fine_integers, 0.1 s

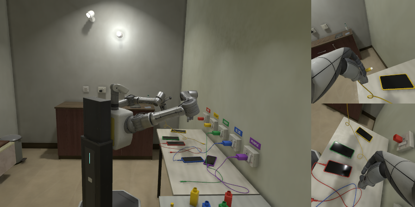R 536 -383 202, -43 -20 -88, 78 41 -47, 0, tips 18 40 122, 19 60 124, 7 47 80, -11 43 71. L 684 -49 188, 24 -23 -94, -69 -72 0, 0, tips 19 -44 122, 20 -59 123, 7 -49 68, -11 -47 60. Base. Camera -1000 -1229 690, 77 61 -19, 62 -78 4
53635,-38299,20234,-14562,-24003,5857,0,1798,4048,12239,1905,6030,12362,697,4667,8002,-1076,4346,7114,68401,-4933,18847,27680,-11088,4746,0,1856,-4404,12247,1965,-5875,12335,674,-4883,6760,-1067,-4698,6039,0,0,0

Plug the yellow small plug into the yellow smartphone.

53615,-38330,20234,-14568,-24009,5829,0,1758,4023,12182,1877,6062,12373,688,4660,8004,-1075,4346,7122,68372,-4973,18869,27696,-11092,4746,0,2252,-7583,10200,2637,-2911,9882,671,-4887,6796,-1065,-4701,6031,-180,-270,149
